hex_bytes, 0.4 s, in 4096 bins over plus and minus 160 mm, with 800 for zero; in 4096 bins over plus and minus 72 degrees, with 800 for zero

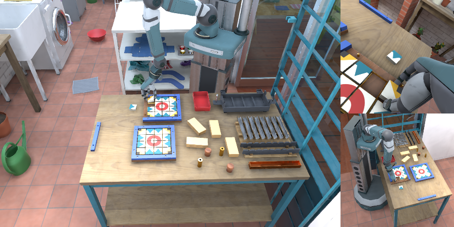R -125 1027 1193, 22 95 -20, -97 22 -5, 23, tips 15 19 125, 15 69 125, 7 44 65. Base. Camera 1067, 0 70 72, 100 0 0

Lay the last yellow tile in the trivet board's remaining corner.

7FD804810800800800B417F275B80C7F789D816800800800800800800
